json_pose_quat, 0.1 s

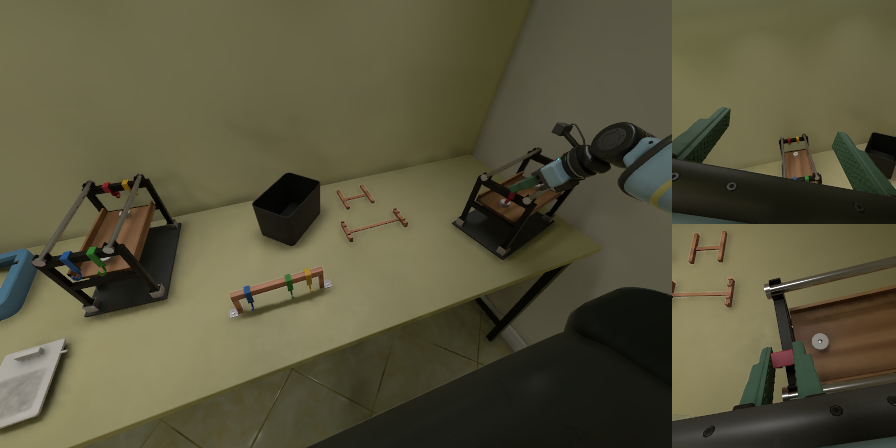R 529 -668 226, 57 14 -81, 24 -97 0, 20. L 405 402 619, 99 -12 -7, -14 -92 -37, 110. Base. Head -20 44. Camera 159 -28 638, 68 -25 -70, -34 -94 0
{"right": {"position": [0.529, -0.668, 0.226], "rotation": [0.036, -0.944, -0.113, -0.309], "gripper": 0.020}, "left": {"position": [0.405, 0.402, 0.619], "rotation": [0.087, -0.708, 0.179, -0.677], "gripper": 0.110}, "base": [0.000, 0.000, 0.000], "head": [-0.348, 0.769]}

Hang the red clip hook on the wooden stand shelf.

{"right": {"position": [0.530, -0.671, 0.222], "rotation": [0.035, -0.944, -0.109, -0.309], "gripper": 0.000}}
